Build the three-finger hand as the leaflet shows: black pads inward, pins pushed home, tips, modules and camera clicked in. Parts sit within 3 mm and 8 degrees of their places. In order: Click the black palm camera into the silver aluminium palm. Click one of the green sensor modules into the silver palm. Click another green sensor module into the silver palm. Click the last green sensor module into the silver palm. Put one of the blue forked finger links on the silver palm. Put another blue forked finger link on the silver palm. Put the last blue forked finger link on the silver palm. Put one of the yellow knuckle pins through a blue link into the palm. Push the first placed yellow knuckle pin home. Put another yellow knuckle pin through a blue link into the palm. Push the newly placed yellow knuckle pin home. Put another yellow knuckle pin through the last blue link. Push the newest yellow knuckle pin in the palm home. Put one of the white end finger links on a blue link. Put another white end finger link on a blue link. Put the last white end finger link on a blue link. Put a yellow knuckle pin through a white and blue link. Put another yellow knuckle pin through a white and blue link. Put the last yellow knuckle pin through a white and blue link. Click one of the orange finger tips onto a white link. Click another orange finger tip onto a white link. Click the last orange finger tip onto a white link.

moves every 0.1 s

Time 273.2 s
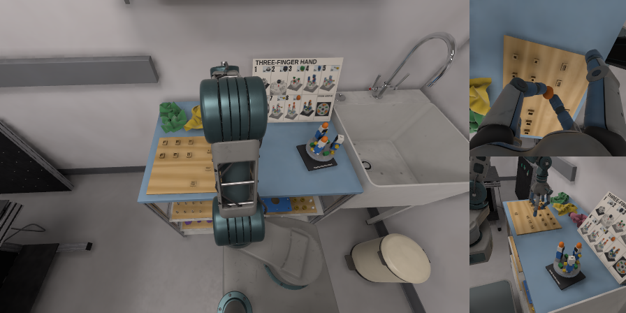C557 R495649365499600496447496415015t500484656i598500656m500517656r402500656e501552303 E498557

R563486506499521499500e518499502
R563486505499521498500
R563486504500520498500
R564486505501520498500
R564487503501519499500
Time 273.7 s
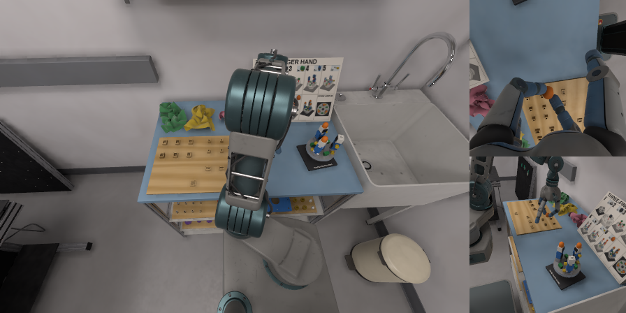C557 R529642367500600496419497441015t500484656i598500656m500517656r402500656e511551305 E498557

R563488502501519499500
R563489501501519499500
R563489501501518499500
R564489501502518499500
R564490500502519499500
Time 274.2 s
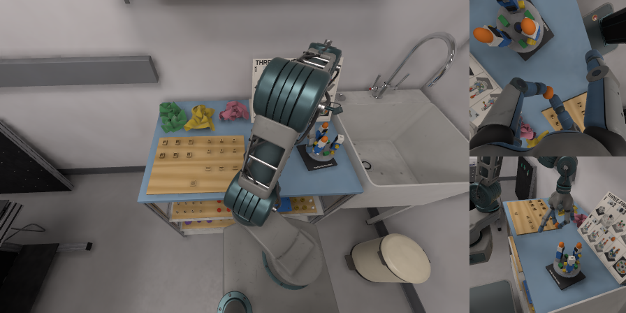C557 R562636368500600499404499471014t500484656i598500656m500517656r402500656e524551311 E498557

R564491499501519499500
R564492499501518499500
R562494498501515500500e535509514
R558496497501511500500e535510513
R549499497500507500500e532510512
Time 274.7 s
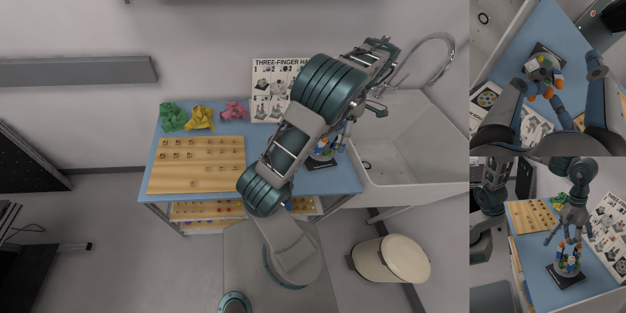C557 R595632368500600500400500500014t500484656i598500656m500517656r402500656e542555319 E498557

R538504498500504499500
R524510499
R510514500
R502512500
hold
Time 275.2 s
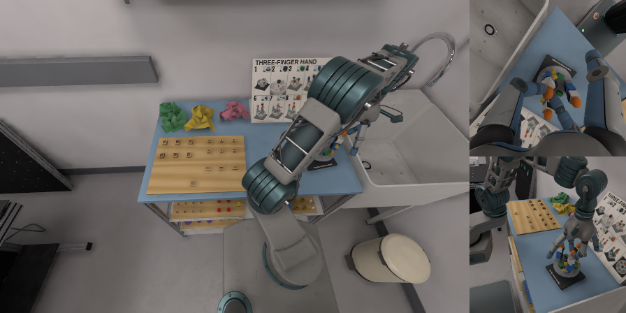C557 R606637367500600500400500504014t500484656i598500656m500517656r402500656e551558323 E498557

hold
R500500500
hold
hold
R500500499500501500500
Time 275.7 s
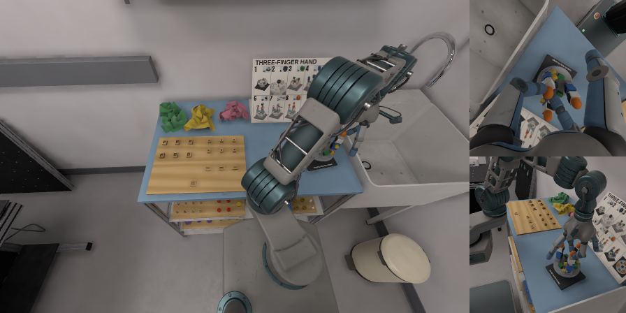C557 R606637367500600500400500504014t500484656i598500656m500517656r402500656e551558323 E498557

R500501499
R500502499
R500504500
R500505500
R500505500
